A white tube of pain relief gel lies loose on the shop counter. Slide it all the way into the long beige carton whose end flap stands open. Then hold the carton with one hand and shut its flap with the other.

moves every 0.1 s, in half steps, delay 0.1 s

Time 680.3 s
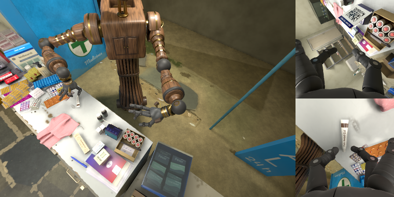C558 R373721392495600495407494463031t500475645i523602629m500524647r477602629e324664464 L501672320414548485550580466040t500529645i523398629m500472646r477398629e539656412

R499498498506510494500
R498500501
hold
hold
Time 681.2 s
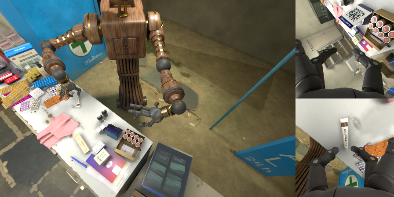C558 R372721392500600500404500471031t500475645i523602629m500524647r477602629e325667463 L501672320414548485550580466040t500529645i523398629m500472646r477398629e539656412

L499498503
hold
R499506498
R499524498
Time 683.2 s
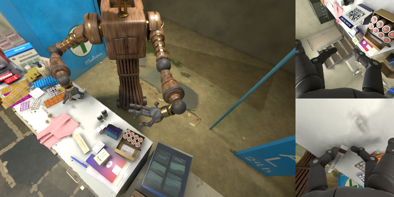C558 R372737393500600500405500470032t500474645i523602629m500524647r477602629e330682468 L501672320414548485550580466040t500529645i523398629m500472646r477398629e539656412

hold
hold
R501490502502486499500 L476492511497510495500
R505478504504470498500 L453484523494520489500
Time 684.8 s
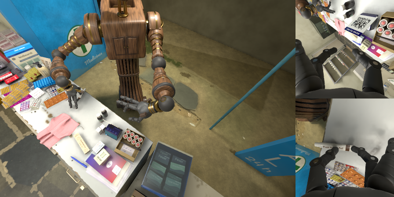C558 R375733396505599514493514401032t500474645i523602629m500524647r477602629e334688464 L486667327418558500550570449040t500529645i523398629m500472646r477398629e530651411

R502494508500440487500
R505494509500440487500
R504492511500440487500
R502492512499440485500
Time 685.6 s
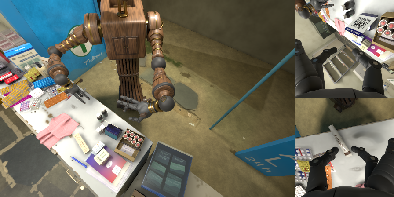C558 R376730401510598520577505437032t500474645i523602629m500524647r477602629e330680465 L486667327418558500550570449040t500529645i523398629m500472646r477398629e530652411

R499476523501450490500
R498478522503460494500
R500486512504478498500
hold
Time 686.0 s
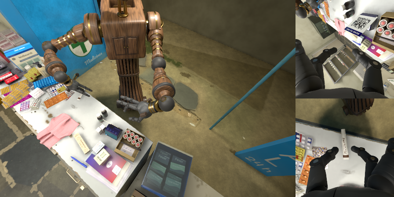C558 R376725406508597524596499471032t500474645i523602629m500524647r477602629e326671465 L486667327418558500550570449040t500529645i523398629m500472646r477398629e530652411

R500498500500500500500
hold
hold
R499500503 L501498502
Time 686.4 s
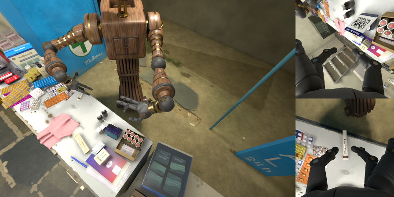C558 R376724407507596525596499474032t500474645i523602629m500524647r477602629e326671465 L486667327418558500549570449040t500529645i523398629m500472646r477398629e529652411

R501500497 L504500498
R503510496500502500500
R502528499500504500500
R500540504500504500500
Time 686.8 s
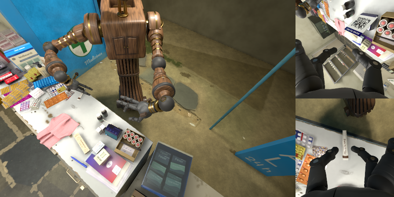C558 R376725407508596525596499473032t500474645i523602629m500524647r477602629e327673465 L486667327418558500550570449040t500529645i523398629m500472646r477398629e530651411

R501544506498504501500
R501540506499504503500
R501532506
R502522504
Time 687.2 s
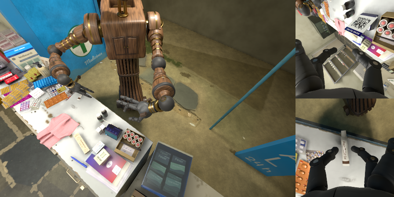C558 R377734407508597525595500470032t500474645i523602629m500524647r477602629e330682468 L486667327418558500550570449040t500529645i523398629m500472646r477398629e530652411

R501516502
R501512502
Rm500499500
hold
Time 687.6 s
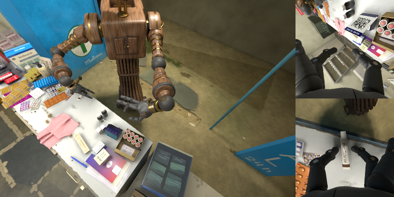C558 R377737408507597525595501470032t500475645i523602629m500524646r477602629e332685469 L486667328418558500550570449040t500529645i523398629m500472646r477398629e530652411

hold
hold
R499508503500500496500t500505500m500496501
R498506505
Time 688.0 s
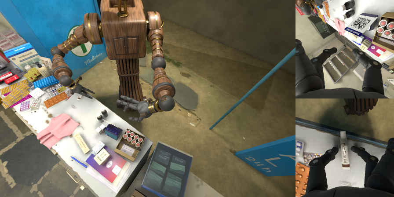C558 R377737408506597525595501470032t500474645i523602629m500524646r477602629e332686469 L486667327418558500550570449040t500529645i523398629m500472646r477398629e530652411

R500506504502502495500t500505500m500495500
Rt500505500m500494500
Rt500505500m500494500
Rm500495500
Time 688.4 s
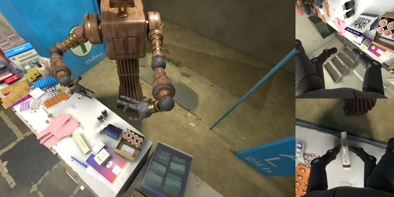C558 R376737408508596525595500470024t500478645i523602629m500520647r477602629e330683469 L486667327418558500550570449040t500529645i523398629m500472646r477398629e530652411

Rt500505500m500495500
R503506501t500505500m500494500
Rm500494500
R503506501t500503499m500495498
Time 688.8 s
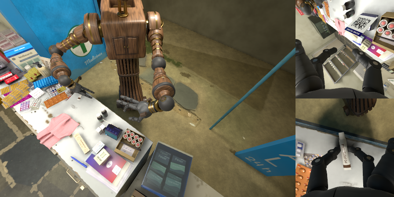C558 R376737408508596525595500470017t500480645i523602629m500515647r477602629e330682469 L486667327418558500550570449040t500529645i523398629m500472646r477398629e530652411

R503504501499498498500t500508497i500497503m500489495r500497503
R506492494495496496500t500512495i500494505m500482491r500494505
R515478485492492493500t500513495i500494505r500494505
R525466466484482488500t500512496i500494505m500485493r500494505
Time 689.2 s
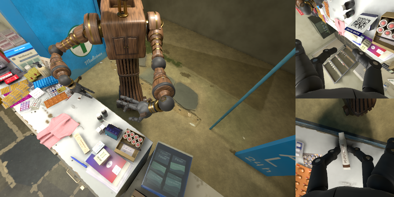C558 R377736408509597524596498471013t500481645i523600631m500512646r477600631e329681469 L486667327418558500550570449040t500529645i523398629m500472646r477398629e530652411

R539462447477472483500t500507498i500494505m500491497r500494505
R553458430469466480500t500505498i500493505m500493497r500493505
R560452417463460482500i500493505r500493505 L501500502
R562448414461458483500t500506498i500493504m500491497r500493504 L499500498
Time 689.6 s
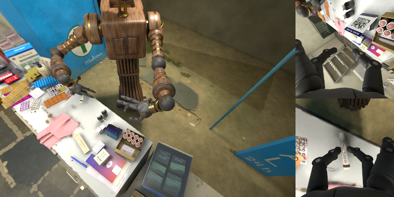C558 R386728396517598510598484492013t500482645i523593637m500512646r477593637e334687463 L487667328418558500550570449040t500529645i523398629m500472646r477398629e530652411

R565444415460460485500i500494504m500492497r500494504
R567440418461460487500t500507498i500495503m500490496r500495503
R569436422460460490500t500508497i500495503m500488495r500495503
R571434425461462491500t500505499i500497501m500492497r500497501
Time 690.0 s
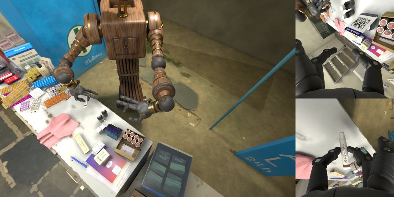C558 R400716377529595488592475529013t500482644i523586642m500513646r477586642e348700451 L486667327418558500550570449040t500529645i523398629m500472646r477398629e530651411

R574432428462464493500 L501500502
R579434432463466495500i500499500r500499500
R583434435463466495500t500506498i500498501r500498501
R587436439462466498500i500497501m500491497r500497501
